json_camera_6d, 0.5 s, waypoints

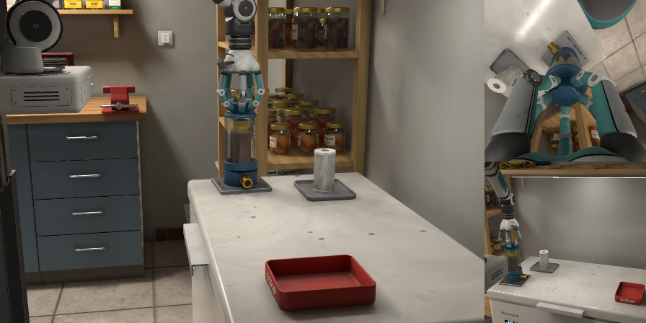R -4 -148 1555, 1 97 24, -12 -23 96, 36, tips 0 -26 146, 25 -7 145, 15 22 145, -16 21 146, -24 -8 146. Base. Camera 445, 0 -97 -23
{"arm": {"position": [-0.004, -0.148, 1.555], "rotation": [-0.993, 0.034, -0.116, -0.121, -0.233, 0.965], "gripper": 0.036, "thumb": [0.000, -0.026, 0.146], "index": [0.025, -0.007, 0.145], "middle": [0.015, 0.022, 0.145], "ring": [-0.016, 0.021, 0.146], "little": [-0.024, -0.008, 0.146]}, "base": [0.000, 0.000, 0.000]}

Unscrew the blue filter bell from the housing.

{"arm": {"position": [-0.005, -0.150, 1.554], "rotation": [-0.405, 0.217, -0.888, -0.914, -0.092, 0.394], "gripper": 0.021, "thumb": [0.000, 0.004, 0.127], "index": [-0.013, 0.004, 0.116], "middle": [-0.007, -0.010, 0.118], "ring": [0.009, -0.012, 0.115], "little": [0.013, 0.007, 0.116]}, "base": [0.000, 0.000, 0.000]}
